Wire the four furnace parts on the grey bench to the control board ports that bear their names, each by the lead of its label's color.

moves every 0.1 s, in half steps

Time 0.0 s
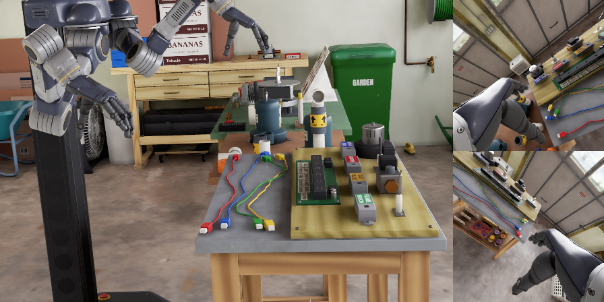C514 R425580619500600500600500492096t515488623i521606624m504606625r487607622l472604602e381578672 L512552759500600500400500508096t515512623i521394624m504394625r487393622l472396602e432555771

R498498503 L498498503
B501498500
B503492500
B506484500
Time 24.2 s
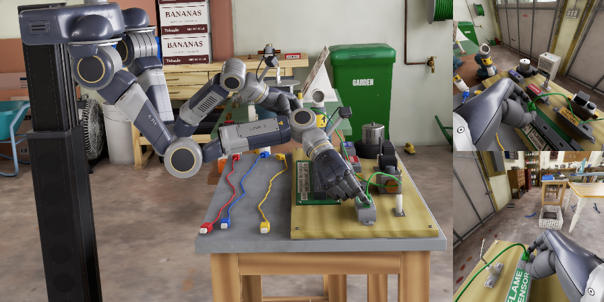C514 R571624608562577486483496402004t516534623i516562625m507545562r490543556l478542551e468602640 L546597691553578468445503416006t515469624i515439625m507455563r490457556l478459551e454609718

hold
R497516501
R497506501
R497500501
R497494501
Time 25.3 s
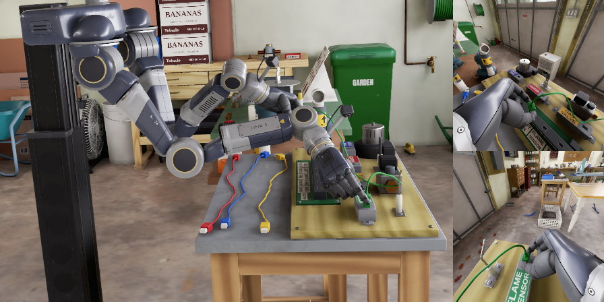C514 R571623608561578487483496402006t515533624i515562626m507545562r490543555l478542551e468602640 L547597691553578468445503416006t515469624i515439625m507455563r490457556l478459551e454609718

Rt500500499i500501500m500500501
R496500502t500499499i500502499
Rt500498499i500503499
R494498501t500497500i500504500
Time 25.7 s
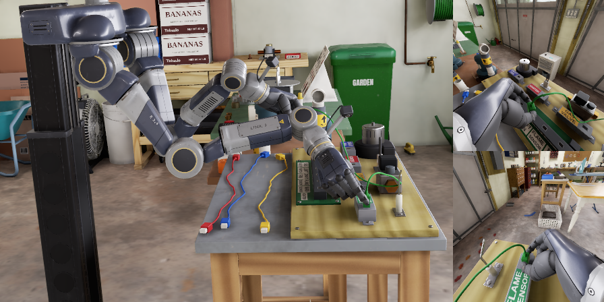C514 R571623608561578487483496402010t515531623i515566625m507545563r490543556l478542551e468602640 L547597691553578468445503416006t515469624i515439625m507455563r490457556l478459551e454609718

R489492502t500493500i500506500m500499505r500499502l500498504
R483482503t500494501i500503500m500499506r500498506l500499503
R481470504m500500506r500499505l501498506
R476454503500496500500m500500506r500498504l501499502
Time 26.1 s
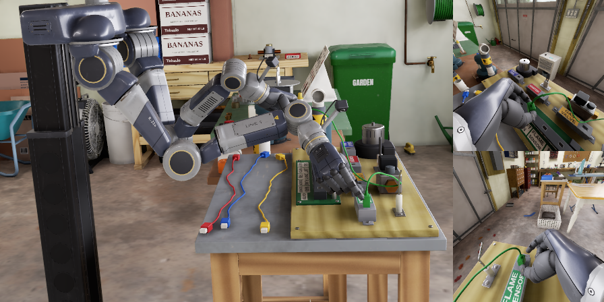C514 R568619608561578487483496401018t515524624i516570625m507544569r490541561l478540555e466604640 L547597691553578468445503416006t515469624i515439625m507455563r490457556l478459551e454609718

R473440504500494500500m500500505r500499505l500500502
R464432502502492501500m500500502l501499503
R456432504502490501500m500500502r500501503l501499504
R447438507502488501500l501499503
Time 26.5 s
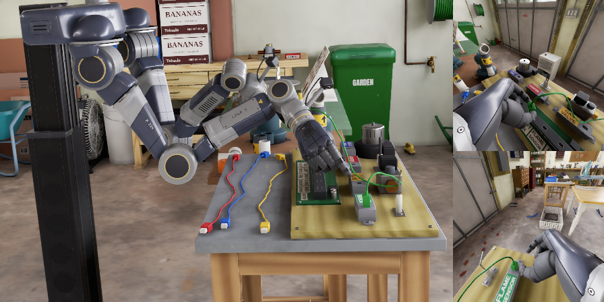C514 R560604609561579492490497401018t515524624i516570625m507544573r490540565l479539559e464606639 L547597691553578468445503416006t515469624i515439625m507455563r490457556l478459551e454609718

R436448509500488500500r500500501e475516490
R427460508500488500500
R421470509502488501500
R417480508502490501500 L496500499500498500500
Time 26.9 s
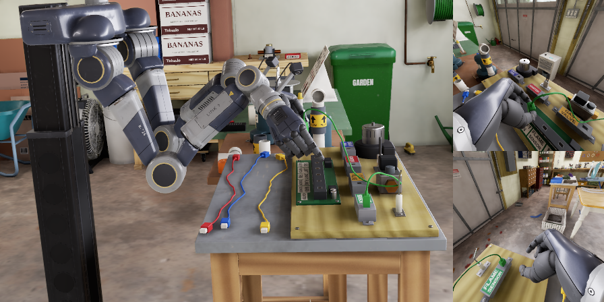C514 R544596611561579498499498400018t515524624i516570625m507544573r490540566l479539560e456610638 L547597691553578468446503416006t515469624i515439625m507455563r490457556l478459551e454609718

R416490510502490501500m499500501 L495502497500496500500
R416496510502488501500 L493510488500492500500
R414500509502488501500 L491522482500486500500
R414504509502488501500 L490540476500478500500
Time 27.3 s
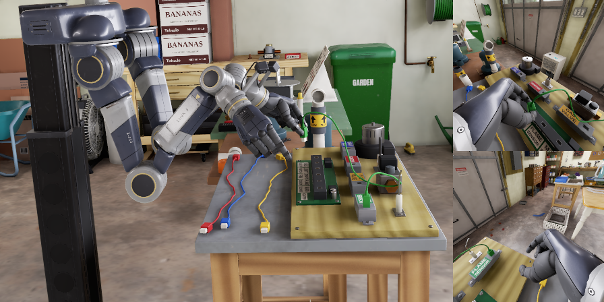C514 R525596613561579504508499400018t515524624i516570625m506544574r490540566l479539560e444616639 L545601688556578473453503412006t515469624i515439625m507455563r490457556l478459551e453608717

R416506510502488501500 L491554474500474500500
R424504508500490500500 L498558479497474501500
R434504508499494502500 L502552487497478501500
R451502508499496502500 L502538494500486500500
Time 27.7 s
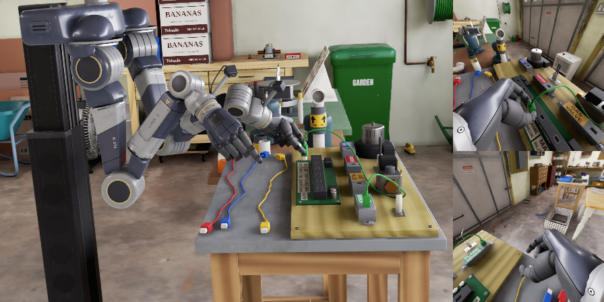C514 R509597614560580508514499401018t515524624i516570625m506544574r490540566l479539560e429619642 L545613683560578482469502405006t515469624i515439625m507455563r490457556l478459551e453607714

R469500506502496501500 L501526498500494500500
R486500503 L500512500
R494500501500500500500
hold
